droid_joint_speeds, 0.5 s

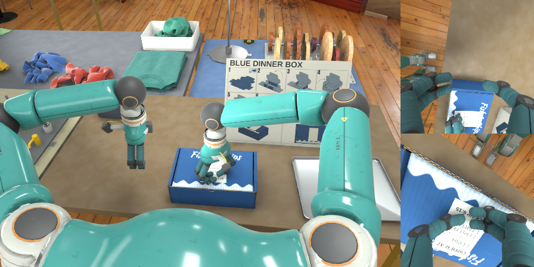R joints 109 43 -90 103 96 -75 -39, 441 -33 77, 1 0 -100, -51 86 0, 6, tips 0 -12 128, 12 11 130, -12 10 129. L joints 99 66 -64 121 92 -98 -97, 426 179 181, 14 11 -98, 98 10 15, 50, tips 0 34 131, 12 -33 132, -12 -33 132. Torso joints 450. Base. Camera -196 -77 805, 75 10 -65, 9 -99 -5

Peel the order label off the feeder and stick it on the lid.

[0.05, 0.03, 0.02, 0.02, 0.06, -0.03, -0.01, 0.63, 0.000, -0.043, 0.001, 0.000, 0.041, -0.001, 0.000, 0.042, -0.001, 0.00, 0.00, 0.00, 0.01, 0.00, 0.00, 0.01, 0.60, 0.000, 0.000, 0.000, 0.000, 0.000, 0.000, 0.000, 0.000, 0.000, 0.000, 0.000, 0.000, 0.000]
